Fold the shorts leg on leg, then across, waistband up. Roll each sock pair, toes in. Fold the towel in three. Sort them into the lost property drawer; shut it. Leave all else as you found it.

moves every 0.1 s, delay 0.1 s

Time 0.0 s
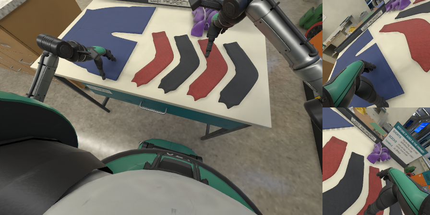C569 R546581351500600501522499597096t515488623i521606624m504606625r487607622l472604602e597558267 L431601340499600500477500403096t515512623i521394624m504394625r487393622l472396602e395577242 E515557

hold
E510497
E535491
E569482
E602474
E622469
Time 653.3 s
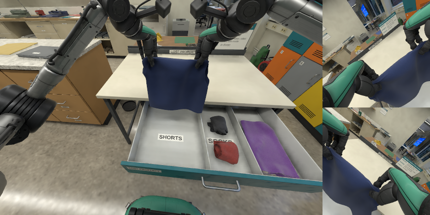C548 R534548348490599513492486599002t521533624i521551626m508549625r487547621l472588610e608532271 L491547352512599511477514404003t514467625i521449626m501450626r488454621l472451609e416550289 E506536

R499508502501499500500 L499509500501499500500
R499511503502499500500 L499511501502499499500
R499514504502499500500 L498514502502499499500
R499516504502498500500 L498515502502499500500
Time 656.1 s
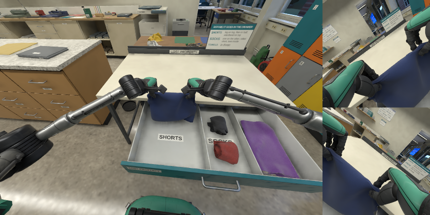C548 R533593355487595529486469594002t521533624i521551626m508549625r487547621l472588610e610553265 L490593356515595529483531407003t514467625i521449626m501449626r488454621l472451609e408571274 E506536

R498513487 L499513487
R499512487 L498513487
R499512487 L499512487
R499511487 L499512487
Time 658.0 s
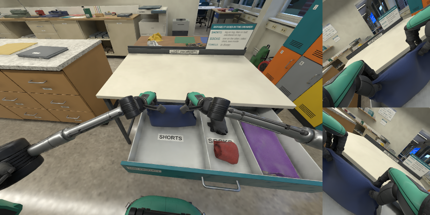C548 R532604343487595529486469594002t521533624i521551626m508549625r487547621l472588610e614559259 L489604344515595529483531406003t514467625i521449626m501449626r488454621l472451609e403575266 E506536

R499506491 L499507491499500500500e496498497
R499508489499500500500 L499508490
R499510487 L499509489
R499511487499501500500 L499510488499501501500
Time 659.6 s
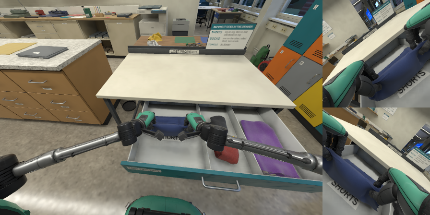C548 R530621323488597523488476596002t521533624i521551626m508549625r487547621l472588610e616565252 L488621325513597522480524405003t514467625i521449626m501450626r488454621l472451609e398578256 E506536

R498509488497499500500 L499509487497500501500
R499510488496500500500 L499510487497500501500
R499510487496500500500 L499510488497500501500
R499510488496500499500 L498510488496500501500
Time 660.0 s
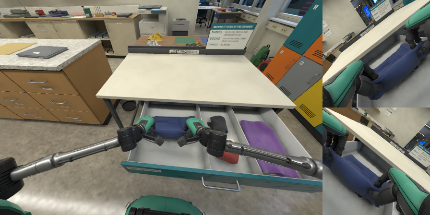C548 R530625318488598518487480597002t521533624i521551626m508549625r487547621l472588610e616566250 L487625320512598518480520404003t514467625i521449626m501450626r488454621l472451609e397579254 E506536

R499510488497500499500 L498509487496500501500e498498498
R498509489497500500500 L499509488497500501500e498498498
R499508490497500500500 L499507490498500500500
R499506492 L499506492498500500500
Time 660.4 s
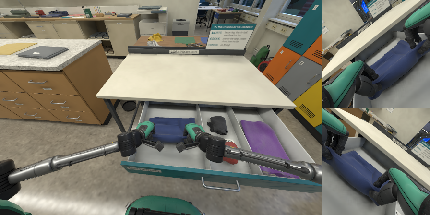C548 R530629314489598514487484598002t521533624i521551626m508549625r487547621l472588610e616567250 L487629316511598514480516403003t514467625i521449626m501450626r488454621l472451609e397579253 E506536

R499504495 L499504495
R500501497499500500500 L500502498499500500500
R500500499
hold
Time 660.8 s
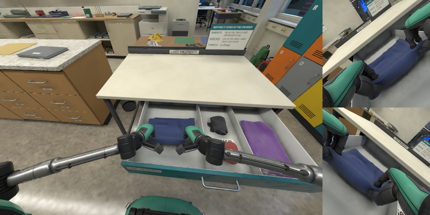C548 R530631312489599513487486598002t521533624i521551626m508549625r487547621l472588610e616567249 L487631314511599512480514403003t514467625i521449626m501450626r488454621l472451609e396579253 E506536

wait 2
R500500498 L500500498499500501500
R500501497499500499500 L500501496
R500503495497500499500 L500502495498500501500
R500504494497499499500 L500504494497500501500
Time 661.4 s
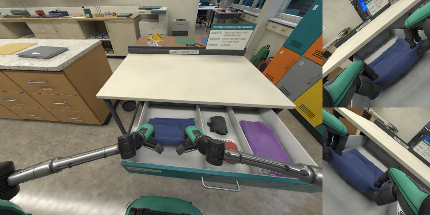C548 R530631311490599512487487598002t521533624i521551626m508549625r487547621l472588610e616568249 L487631313511599511480513403003t514467625i521449626m501450626r488454621l472451609e397579253 E506536

R499505493497499499500e500498503 L500505493496499502500
R499506492496500499500 L500505491496499502500
R499506492495500498500 L500505491496500502500
R500505491495500498500 L500506491496500502500
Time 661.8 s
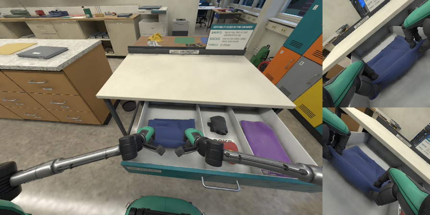C548 R530633308492599507487492599002t521533624i521551626m508549625r487547621l472588610e615567250 L487633310508599506480507402003t514467625i521449626m501450626r488454621l472451609e397580253 E506536

R500506491496500498500 L500507492496500502500
R499507492496500498500 L500507492496500502500
R499507493495500498500 L500507492496500502500
R499507493495500499500 L500507492495500503500
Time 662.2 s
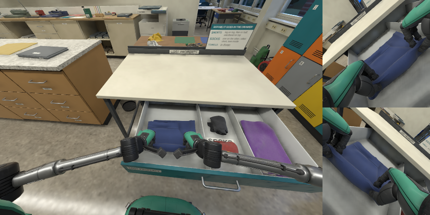C548 R530636305494600502487498599002t521533624i521551626m508549625r487547621l472588610e615568251 L487636307506600501480502402003t514467625i521449626m501450626r488454621l472451609e398581253 E506536

R499507492495500499500 L500507492495500503500
R499507492495500499500 L500507493495500502500
R499507494495500498500 L499507494495500502500
R500506495496500498500 L499506495496500501500
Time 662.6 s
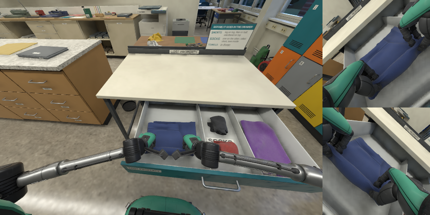C548 R529639301496600494487506599002t521533624i521551626m508549625r487547621l472588610e613569252 L487639303502600493480494402003t514467625i521449626m501450626r488454621l472451609e400582253 E506536

R500505496497500499500 L500504496497500501500
R500503497497500500500 L500503497497499501500
R500502498
hold
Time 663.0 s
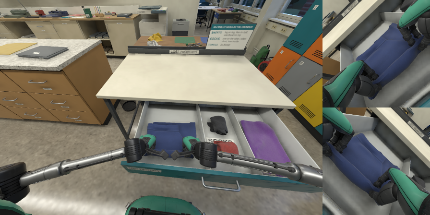C548 R529641300498599489487510599002t521533624i521551626m508549625r487547621l472588610e613570252 L487641301501599489480489403003t514467625i521449626m501450626r488454621l472451609e401583253 E506536

hold
hold
Rt498533485i498482491m497493495r500504501 Lt505463483i498520491m503509495r500499500l499497501
Rt496511495i500502499m497508500r498513502l500502499 L500500499t503485494i500496500m502493499r499488502l496485503
R500500499499500500500t494485500i500526501m498527502r499533502l501499500 L500500499499500500500t501514500i500475501m502473500r499472502l499471502
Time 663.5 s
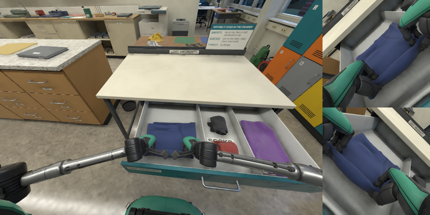C548 R529641300498599489487510599004t521534624i522553626m506552625r487551622l472588610e613570252 L487641301501599489481489403004t514466625i521447626m502447626r487450622l471446611e401583253 E506536

R499500499498500500500t494475500i500531500m498533501r500533500l501501500 Lt501527500i500471500m500469500r499465501l501472500
R499499500498500499500t496471500i499527498m499525499r499523499 L500499500498500501500t500531500i499476498m501477499r501475499l503478497
R500498500498500499500t499485500i499513498r501508498l500503499 Lt500515499i500486498m501488499l501488497
R500499500498500500500t500496500m500505499r501504499l499504499 L500499500498500501500t500503499r501496499l501494498
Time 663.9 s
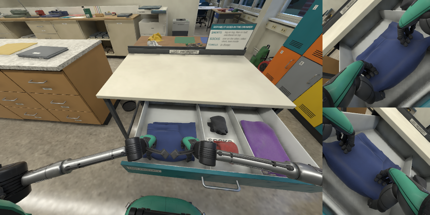C548 R529641299499599486487513598062t515507624i521584625m504584625r486584622l473587610e612570253 L487641301500599486481487403061t515493624i521417625m504416625r487416622l472415610e401583254 E506536

R500499500497500500500m500502500 L500499499497501500500m500498500
Rt500502500 L500499499497501500500
R500499499498500500500t500501500 L500499500498500501500
R500499499498500500500 L500499499498500501500
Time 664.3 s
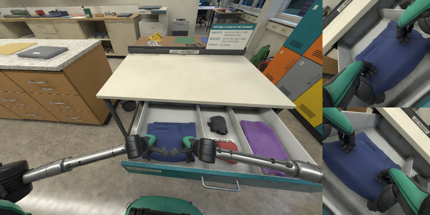C548 R529641299499599483487516598063t515508624i521585625m504586625r487586622l472590609e612569253 L487641300500599483480483403062t515492624i521414625m504415625r488415622l472413609e401583255 E506536

R500499499497500499500 L500499499498500500500
R499499499497500499500 L500499499498500500500
R499499499497500500500 L500499499498500501500
R500499499498500500500m500499500 L500499499497500501500
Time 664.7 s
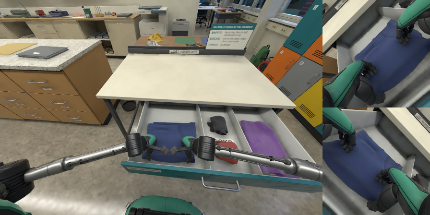C548 R529640299499598479487520597063t515508624i521585625m504586625r487586622l472590609e612569254 L487640300499598480480480404062t515492624i521414625m504415625r488415622l472412609e402583255 E506536

R500499499498500500500
R499499499498500500500 L500499500498500500500
R499499500498500500500 L500499500498500500500
hold
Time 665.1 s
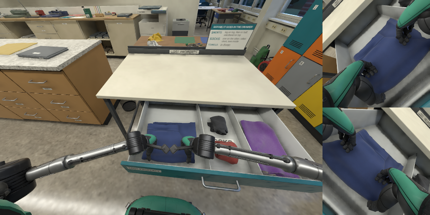C548 R529640298500597476487523596062t515508624i520585625m504585625r487586622l472590609e611569255 L486640300499597477480477405063t515492624i521414625m504414625r488415622l472412609e402583256 E506536

R500500500499500500500
hold
hold
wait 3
R500495499 L500495499
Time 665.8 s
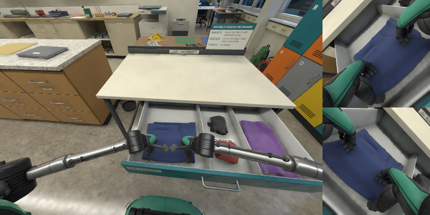C548 R529640298500597476487524596062t515508624i520585625m504585625r487586622l472590609e611569255 L486640300499597476480477405063t515492624i521414625m504414625r488415622l472412609e402583256 E506536

R500490500501499500500 L500490500500501500500
R501483501501499501500e505490501 L500483501500502499500e496492505
R501478501501499502500 L500478502
R502473504503499501500 L500474503502501498500
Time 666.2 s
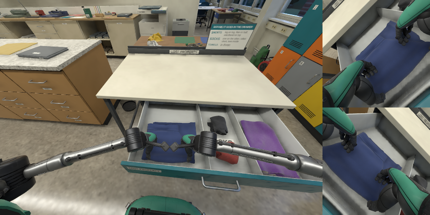C548 R529634299499597477486522596062t515508624i520585625m504585625r487586622l472590609e613566255 L486634300499597477479477405062t515492624i521414625m504414625r488415622l472412609e401580258 E506536

R502470507505500501500 L499471506505500498500
R504469511506501501500 L498470510506499498500
R504470514506501501500 L498470512506499499500
R505473516506501500500 L497472514506499499500
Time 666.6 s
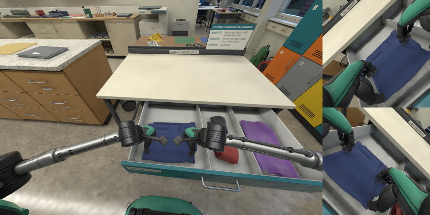C548 R530622303497599485486515598062t515508624i520586625m504585625r487586622l472590609e615562255 L486622304502599484479485403062t515492624i521414625m504414625r488415622l472412609e399577259 E506536

R506475516506501500500 L495474514506499499500
R509477517507501500500 L493476517506499499500
R511478519507501499500e506488499 L491476519505499500500
R515479521507501499500e506487498 L488477521505499501500
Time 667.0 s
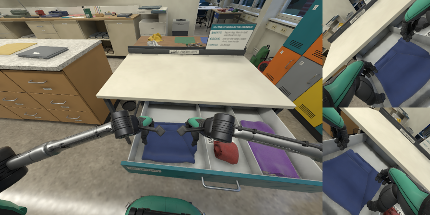C548 R533613310497600493487506599062t515508624i520585625m504585625r487586622l472590609e617559254 L484613310503600492480492402062t515492624i521414625m504414625r488415622l472412609e398575260 E506536

R518480523507502499500 L485478522506499501500
R521481523507502499500 L483480523506499500500
R522483521507501499500 L482480522506499500500e488483498
R523486517507501499500 L481482520505499500500
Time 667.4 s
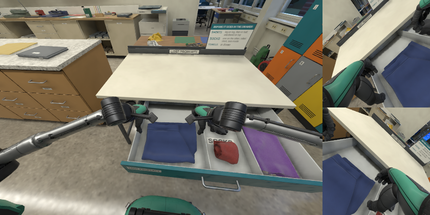C548 R541604320498600504490496599062t515508624i520585625m504585625r487586622l472590609e621553252 L476603320502600501481501402062t515492624i521414625m504414625r488415622l472412609e393568260 E506536

R524488514507502499500 L480483518505499500500
R524491508507502499500 L481485515505499500500
R524494503507502500500 L481485512505499500500
R525497499507501500500 L482486509503499500500
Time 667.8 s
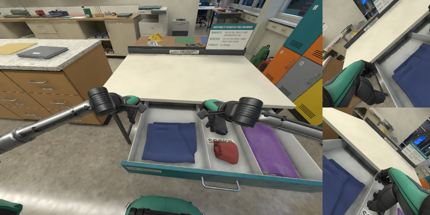C548 R551600325499599514492486599062t515508624i520586625m504585625r487586622l472590609e625550245 L468596327501600508483508402062t515492624i521414625m504414625r488415622l472412609e389562257 E506536

R526499498507501500500 L482487508502498500500
R527499497507502500500 L483488507501498500500
R527499497507502500500 L482489507501498500500
R529498496507502500500 L482489506501498500500
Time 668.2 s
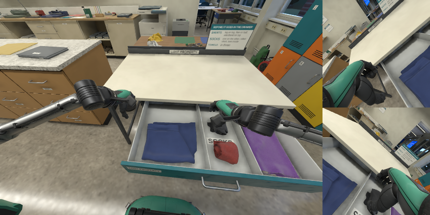C548 R562600325499597524494476597062t515508624i520586625m504585625r487586622l472590609e629546234 L461591330501600510485510402062t515492624i521414625m504414625r488415622l472412609e385557254 E506536

R531499495507502500500 L481489506501498500500
R532499494507502500500 L481489505501498500500
R533499493506502500500 L481490505501498500500
R534499492506502500500 L481492504501498500500
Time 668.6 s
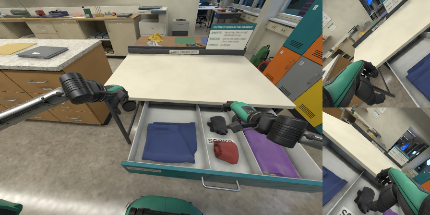C548 R575599323500594533497467594062t515508624i520586625m504585625r487586622l472590609e632540222 L453587332501599511488511401062t515492624i521414625m504414625r488415622l472412609e382552250 E506536

R534500491507502500500 L482493503502498500500
R533500490506502500500 L483494502501498500500
R529500490505502500500 L485495501501498500500
R522500492504501500500 L488496501
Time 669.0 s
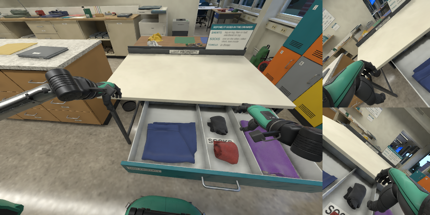C548 R589599320500591541499459591062t515508624i520585625m504585625r487586622l472590609e632533211 L446585333501599513490513401062t515492624i521414625m504414625r488415622l472412609e379547246 E506536

R515500494503501500500 L492498500
R509500496 L496499501
hold
hold
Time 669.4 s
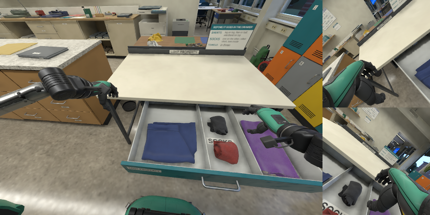C548 R593599319500590544500456590062t515508624i520586625m504585625r487586622l472590609e631531208 L444584333500599513491513401062t515492624i521414625m504414625r488415622l472412609e378545244 E506536

hold
hold
R501500495502500500500t500503500i501496500m500497500r500497500l501498500
R503500490503500500500t500505500i501494500m500495500r500495500l501495500
R506501483505500500500t500505500m500495500r500495500l501495500e496496482
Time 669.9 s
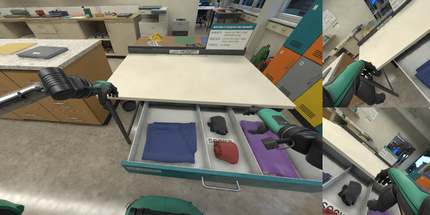C548 R594599317501589546500454589057t515511624i521582625m504582625r487583622l473587609e631530206 L444584333500599513491513401062t515492624i521414625m504414625r488415622l472412609e378545244 E506536

R507501478506501500500t500505500i500495500m500495500r500495500l500495500
R508502472508501500500t500504500i500495500m500495500r500495500l500495500
R509503468509501500500t500504500m500495500r500495500l500495500
R509504467510501500500t500504500i500496500m500495500r500495500l500495500
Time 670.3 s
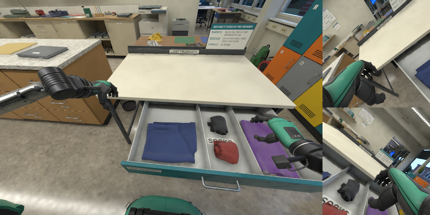C548 R598600306501584555501445584045t515516624i521576625m504576625r487577622l473580609e628527195 L444584333500599513491513401062t515492624i521414625m504414625r488415622l472412609e378545244 E506536

R507505467510501499500t500504500i500496500m500495500r500495500l500495500
R505506468509500499500t500504500i500496500m500495500r500495500l500495500
R503506468509500500500t500504500i500496500m500495500r500494500l500495500
R502506468509500500500t500504500i500497500m500495500r500494500l500495500
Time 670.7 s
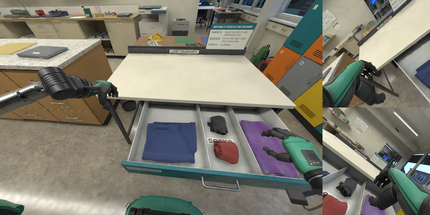C548 R600602293502575566502434575035t515521624i521571625m504569625r487570622l473574609e624526185 L444584333500599513491513401062t515492624i521414625m504414625r488415622l472412609e378545244 E506536

R500506467508501500500t500504500i500497500m500495500r500494500l500495500
R499506466506501500500t500504500i500497500m500495500r500494500l500495500
R499507464505501499500t500504500i500497500m500495500r500494500l500495500
R499508464505500499500t500504500i500497500m500495500r500494500l500495500e503490509
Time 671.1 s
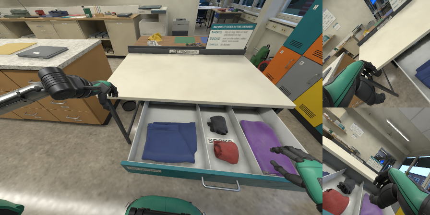C548 R601604279503568573504427568025t515525624i521567625m504563625r487563622l472567609e622522182 L444584333500599513491513401062t515492624i521414625m504414625r488415622l472412609e378545244 E506536

R499509464506500499500t500505500i500497500m500495500r500494500l500495500e509493519
R499511467506501499500t500505500i500497500m500495500r500494500l500495500e513499525 L500500500
R500512470505501499500t500505500i500497500m500495500r500494500l500495500e514506529
R500514475505501499500t500505500i500497500m500495500r500494500l500495500e514514528
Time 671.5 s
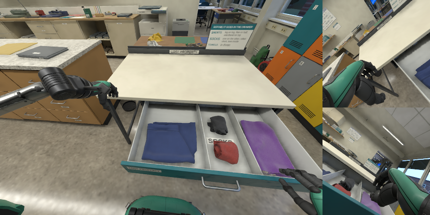C548 R600607265505562578504422562014t515531624i521563625m504557625r487555622l472561609e626521191 L444584333500599513491513401062t515492624i521414625m504414625r488415622l472412609e378545244 E506536

R499516479505501499500t500505500i500497500m500495500l500495500e514521529
R499522484505500499500t499505500i500497501m500495500l500495500e513533533
R498529487505500499500t499505500i500496501l500495500e512541537
R498534492505500499500t500505500i500495500 L500500500
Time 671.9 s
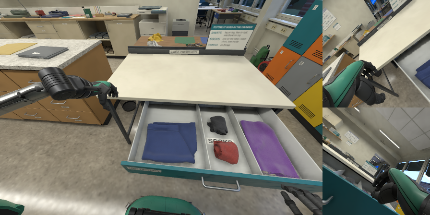C548 R600616258505556583504417556003t515537625i521560626m504551625r487551622l472554609e631534204 L444584333500599513491513401062t515492624i521414625m504414625r488415622l472412609e378545244 E506536

R498535496504501499500t500505500i500493500
R499531501t500504500i500493500e498538520
R499526504t500502500i500496500
R499520505t501511496i499494497m500497498
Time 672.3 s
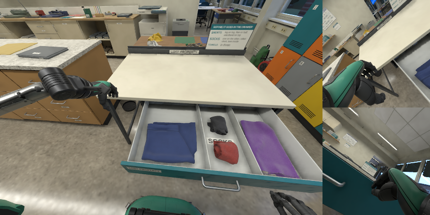C548 R599628257505552585504415552000t515541625i521553626m504550626r487551622l472553609e630549213 L443584333500599513491513401062t515492624i521414625m504414625r488415622l472412609e378545244 E506536

R499513506t502518493i499492496m500496498
R500507503t503525489i499488494m500494497
Rt502517493i499491496m500496498
Rt501506497i499496498m500498499
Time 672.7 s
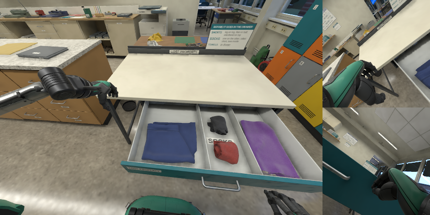C548 R599632259506553585504415552000t515546623i522553625m504550625r487551622l472553609e630553215 L443584333500599513491513401062t515492624i521414625m504414625r488415622l472412609e378545244 E506536

Rt500500499i499498500m500499500
R500500501i500498499
R500500503i500498499
R500500505
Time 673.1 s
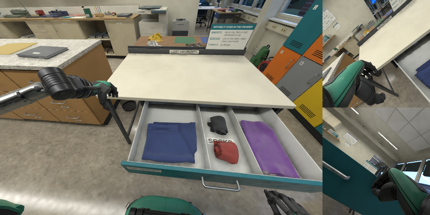C548 R599632259506553585504415553000t514543623i521553626m504550625r487551622l472553609e630553215 L443584333500599513491513401062t515492624i521414625m504414625r488415622l472412609e378545244 E506536

R501500506
R501499507
R501499506
R500500506
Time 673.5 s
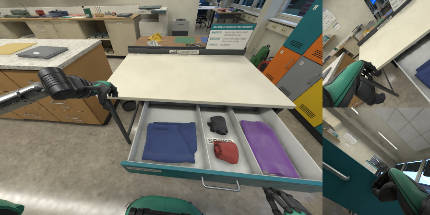C548 R600632262506553585504415553000t514543623i521554625m504550625r487551622l472553609e630552215 L443584333500599513491513401062t515492624i521414625m504414625r488415622l472412609e378545244 E506536

R501500505
R501500505i500498499
R501500505
R500500505t501504499i499497499
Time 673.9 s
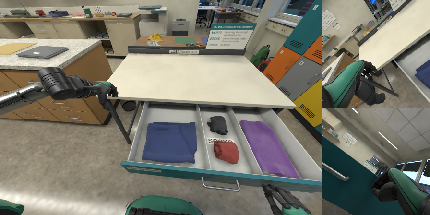C548 R600632264506553585504415553000t514544623i522553625m504550625r487551622l472553609e630552215 L443584333500599513491513401062t515492624i521414625m504414625r488415622l472412609e378545244 E506536

R500499505t501504500
R500499506
R501500507
R502500510t501504498i500499500
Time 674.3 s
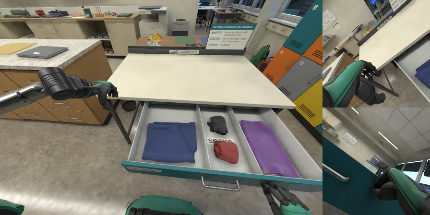C548 R600632266506553585504415553000t514543624i521552625m504550626r487551622l472553609e630552216 L443584333500599513491513401062t515492624i521414625m504414625r488415622l472412609e378545244 E506536

R502500512
R502500513t501503498
R502500515
R502500516
